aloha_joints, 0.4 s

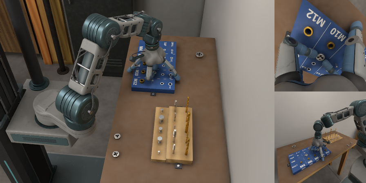R joints 30 -89 28 93 6 57 -25, 444 267 15, 6 -1 -100, 20 98 1, 25, tips 0 -22 127, 116 0 145, 0 22 127, -111 0 148. Torso joints 547. Base. Camera 510 -789 980, -9 70 -71, 99 12 -2
[0.529, -1.550, 0.487, 1.626, 0.104, 1.000, -0.437, 0.16, 0.000, -0.022, 0.127, 0.116, 0.000, 0.145, 0.000, 0.022, 0.127, -0.111, 0.000, 0.148, 0.547, 0.000, 0.000, 0.000]

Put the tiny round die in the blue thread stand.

[0.529, -1.550, 0.488, 1.626, 0.104, 1.000, -0.437, 0.20, 0.000, -0.025, 0.127, 0.122, 0.000, 0.140, 0.000, 0.025, 0.127, -0.122, 0.000, 0.141, 0.547, 0.000, 0.000, 0.000]
